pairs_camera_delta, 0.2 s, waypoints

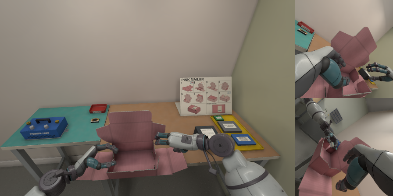R 97 237 659, -34 44 83, -88 -45 -13, 83, tips 21 6 153, 30 109 155, 6 110 155. L -166 291 654, 98 14 17, 5 62 -78, 43, tips 23 -28 153, 30 -91 154, 6 -93 154. Base. Head 9 32. Camera 686, 0 -85 -53

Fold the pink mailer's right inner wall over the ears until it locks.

R: position x=+37 y=+13 z=-15 rotation rx=-7.1 ry=+0.4 rz=+15.9 grip=+31 thumb thumb_x=+0 thumb_y=-16 thumb_z=+0 index index_x=+0 index_y=+17 index_z=+0 middle middle_x=+0 middle_y=+16 middle_z=+0 | L: position x=+0 y=-1 z=+6 rotation rx=+1.1 ry=-0.1 rz=+0.1 grip=+8 thumb thumb_x=-1 thumb_y=+6 thumb_z=+0 index index_x=+0 index_y=-3 index_z=+0 middle middle_x=+0 middle_y=-2 middle_z=+0 | base forward=+0 left=+0 turn_left=+0.0
